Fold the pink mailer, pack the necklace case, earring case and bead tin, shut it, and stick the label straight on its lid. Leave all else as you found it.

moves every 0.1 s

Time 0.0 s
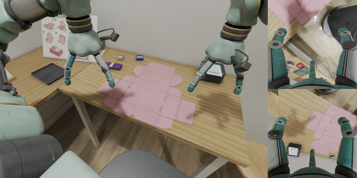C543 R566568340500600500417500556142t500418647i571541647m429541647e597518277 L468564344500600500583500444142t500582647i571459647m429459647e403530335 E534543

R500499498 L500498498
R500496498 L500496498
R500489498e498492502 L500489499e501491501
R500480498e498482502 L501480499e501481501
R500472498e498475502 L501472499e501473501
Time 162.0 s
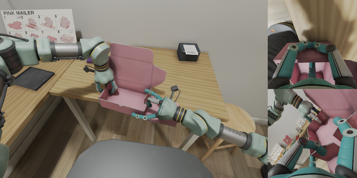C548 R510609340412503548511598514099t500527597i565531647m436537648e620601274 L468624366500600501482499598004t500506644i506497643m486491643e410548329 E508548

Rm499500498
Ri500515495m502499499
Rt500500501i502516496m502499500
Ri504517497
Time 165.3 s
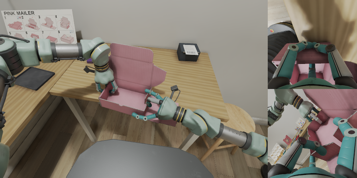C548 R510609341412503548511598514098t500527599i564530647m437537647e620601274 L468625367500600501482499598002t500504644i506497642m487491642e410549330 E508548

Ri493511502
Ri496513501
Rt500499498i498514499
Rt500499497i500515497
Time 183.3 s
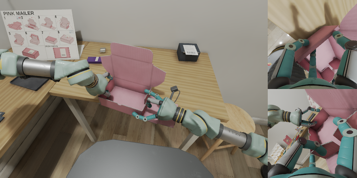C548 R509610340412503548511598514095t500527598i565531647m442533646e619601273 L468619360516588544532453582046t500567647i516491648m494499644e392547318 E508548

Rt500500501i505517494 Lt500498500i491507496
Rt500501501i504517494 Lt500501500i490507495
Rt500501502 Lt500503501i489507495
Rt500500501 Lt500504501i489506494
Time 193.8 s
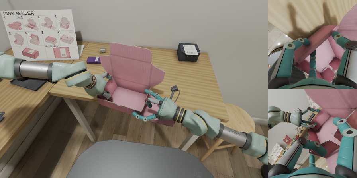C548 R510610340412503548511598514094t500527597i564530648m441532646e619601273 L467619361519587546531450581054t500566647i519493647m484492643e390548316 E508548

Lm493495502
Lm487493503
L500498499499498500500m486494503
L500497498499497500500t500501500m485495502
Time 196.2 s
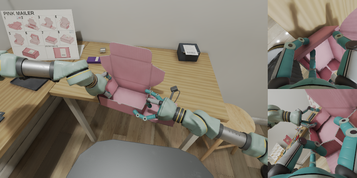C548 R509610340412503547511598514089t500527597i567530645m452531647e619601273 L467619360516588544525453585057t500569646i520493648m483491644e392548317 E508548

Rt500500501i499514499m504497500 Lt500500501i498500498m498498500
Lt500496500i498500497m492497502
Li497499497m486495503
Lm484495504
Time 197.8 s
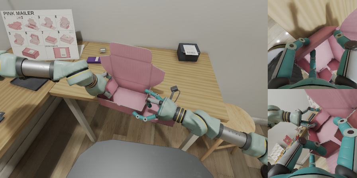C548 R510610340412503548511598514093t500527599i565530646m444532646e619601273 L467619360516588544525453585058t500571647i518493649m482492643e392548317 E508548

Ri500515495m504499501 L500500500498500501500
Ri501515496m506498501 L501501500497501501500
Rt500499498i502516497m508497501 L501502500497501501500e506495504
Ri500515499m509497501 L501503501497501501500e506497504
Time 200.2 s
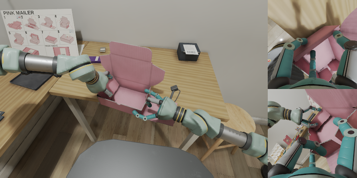C548 R509609340412503548511598514090t500527598i564531647m446530646e619601274 L468618362515590540527457586064t500569648i521487650m476488646e394545320 E508548

Rt500501502i503516498m506498501 Lt500490504i496503497
Ri503517497 Lt500491502i496507496
Rt500501502i504517495m507498501 Lt500493499i495511495
Lt500495497i494512494
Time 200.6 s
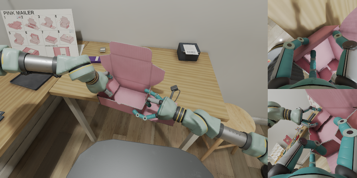C548 R509609340412503547511598514090t500528600i565531647m449530647e619601274 L468618362515590540527457586062t500569648i520495646m476490645e394545319 E508548

Rt500499498i501516495 Lt500499495i492511494
Ri502516495m503499500 Lt500497496i491506496
Ri503516495m501499500 Li490499499m501499500
Rt500500499i505517495m499500499
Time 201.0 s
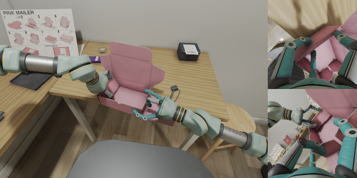C548 R509609340412503547511598514088t500527598i564531646m450530647e620601273 L467619361515591539528458587061t500571642i518500644m476490646e394546319 E508548

hold
Ri498508501m498501500 Lt500489506i501491502
Ri494511502m498501500 Li502486503m502499500
Rt500500501i493511502 Lt500489506i503483503
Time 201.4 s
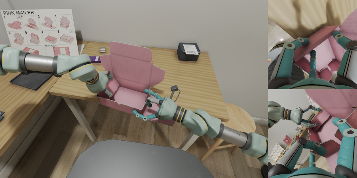C548 R509609340412503548511598514089t500527597i563530648m446530646e619601273 L467618362515591540528458586063t500568646i520489648m476489646e394545319 E508548

Ri496513501m501501501 Lt500489506i500486501m501500500
Rt500500502i500515499m503500501 Li497495499m500501500
Ri503517496m505500501 Lt500493503i495508497
hold
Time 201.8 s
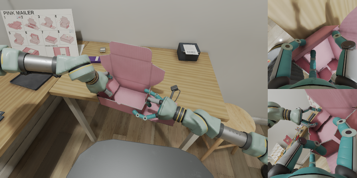C548 R509609340412503548511598514090t500527599i564531648m447530647e619601274 L468618362515590541527457586065t500567650i521482648m477489646e394545319 E508548

hold
L498506499498500501500
L497504498500501500500
L497503498502502500500
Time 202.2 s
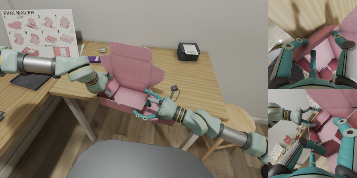C548 R509609340412503547511598514090t500527600i564531648m448531647e619601274 L467618361516589542528455585062t500568650i520488647m476490646e393546319 E508548

L496501498503502500500
L497499498504502500500t500503495
L497498498504501499500t500503494m501499499
Lt500503494i497503499m502498499
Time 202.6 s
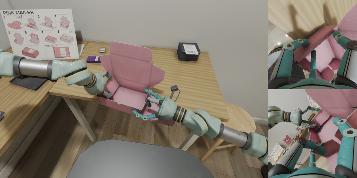C548 R509609340412503547511598514090t500527600i564531648m448531647e620601273 L466618361518587547530450581062t500569645i517490646m475490646e391547317 E508548

Lt500499498i497504498m503498498
Lt500497502m504498499
Lm505499499
Lt500498502m505500500
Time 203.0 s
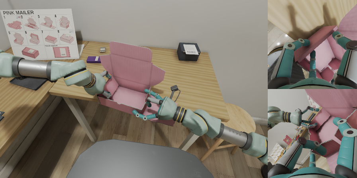C548 R509609340412503547511598514090t500527600i564531648m448531647e620601273 L466617361518587547530450581058t500566646i516493645m477488645e391547316 E508548

Lm504501501
Lm502502501
hold
Li492502500m507504501
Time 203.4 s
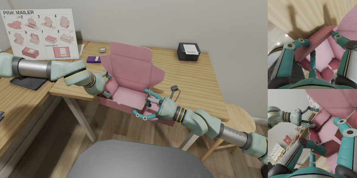C548 R509609340412503547511598514090t500527600i564531648m448531647e620601273 L466617361518587547530450581056t500566646i516493645m478490646e391547316 E508548

Li491501500m508502501
Li490499500
Li489498500
Li489497500
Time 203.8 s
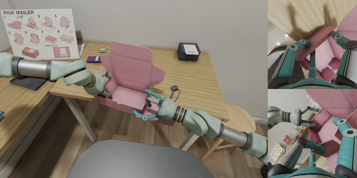C548 R510609340412503547511598514090t500527600i564531647m448531647e620601273 L466617361518587547530450581051t500566646i513493648m482490648e391547316 E508548

Li489497500
Li486500497
hold
hold
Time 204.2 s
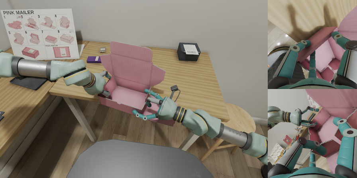C548 R510609340412503547511598514090t500527600i564531647m448531647e620601273 L466617361518587547530450581050t500566646i510492650m482490648e391547316 E508548

hold
hold
hold
Li502502498m513506495
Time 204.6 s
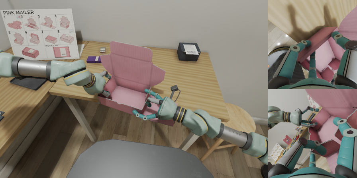C548 R510609340412503547511598514090t500527600i564531647m448531647e620601273 L466617361518587547529450581050t500566646i510492650m482490648e391547316 E508548

Li506501499m514507494
Li507501499
Li501501498
Li495502496
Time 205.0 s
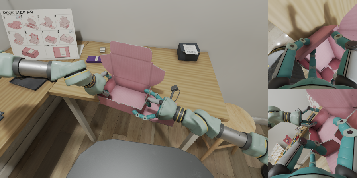C548 R509609340412503547511598514089t500527600i564531648m448531647e619601273 L466618361518587547530450581047t500566646i517494648m490495645e391547316 E508548

Li495501497
hold
Li497500499
Li498500499
Lm506502497
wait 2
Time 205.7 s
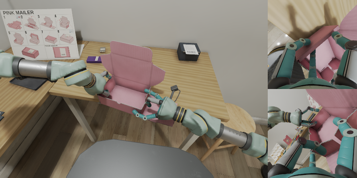C548 R509609340412503548511598514089t500527600i564531647m448531647e619601273 L466618361518587547530450581046t500566646i516495647m490496645e391547316 E508548

L499500499
L499501500
L498502500
L498502500
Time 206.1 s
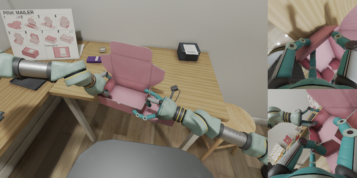C548 R509609340412503548511598514089t500527600i564531647m448531647e619601273 L466618361518587547530450581046t500566646i516495647m490496645e390547316 E508548

hold
Lt500501500
Lt500504501i498500499
Lt500505501i498501498
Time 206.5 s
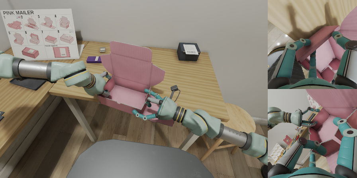C548 R509609340412503548511598514089t500527600i564531647m448531647e619601273 L466618361518586547530450581046t500567647i515495646m491497645e390547316 E508548

Lt500504501
Lt500498500i498500498
Lt500495499
Li497501497m510503496
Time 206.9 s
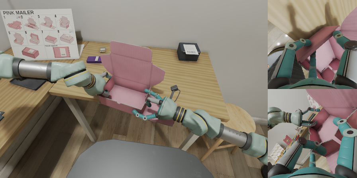C548 R509609340412503548511598514089t500527600i564531647m448531647e619601273 L466618361518586547530450581046t500568647i514496645m491497644e390547316 E508548

Lm513503495
Lt500501500m514502495
Lt500503500m516501492
Lt500505501m518501490
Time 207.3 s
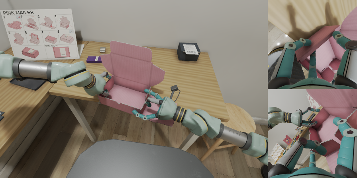C548 R509609340412503548511598514089t500527600i564531647m449531647e619601273 L466618361518586547530450581045t500569646i515497644m494498645e390548316 E508548

Lt500501501m519500490
L498499500500500500500
hold
hold
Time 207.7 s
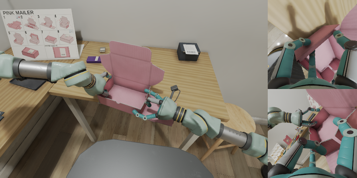C548 R509609340412503548511598514089t500527600i564531647m449530647e619601273 L466618361518586547530450581046t500570647i517496644m496497644e390548316 E508548

hold
L498499499500499499500
L498499499499498499500
L498500500499497499500
L498501500498497499500
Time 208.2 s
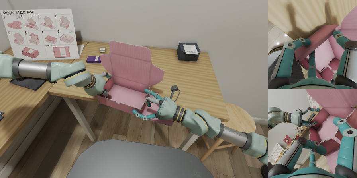C548 R509609340412503548511598514089t500527600i564531647m449530647e619601273 L466618361519586547528450582046t500570647i517496644m497497644e390548316 E508548

L499502500498498500500
L499502500497499500500
L499503501497500501500t500495499m503503497
L498504501497500501500m504505495
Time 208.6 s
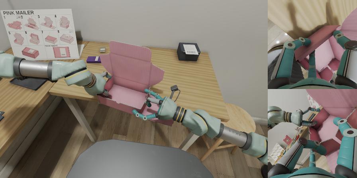C548 R509609340412503548511598514090t500527600i565531647m449531647e619601273 L466619361518588545527452583046t500570647i517497644m497497644e390548317 E508548

L499505501497500502500t500494499m505506494
L499505501496500502500m509506492
L500506501t500494502m513507490
L499506501496499501500t500493505m514506491
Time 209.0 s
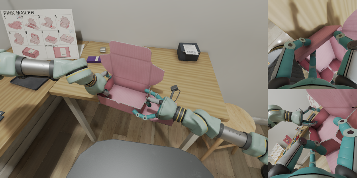C548 R509609340412503548511598514090t500527600i565531647m449531647e619601274 L466619362517589543528454584045t500570645i517497643m496500642e391547318 E508548

hold
hold
Lt500493499m504499499
Lt500491498m506498498
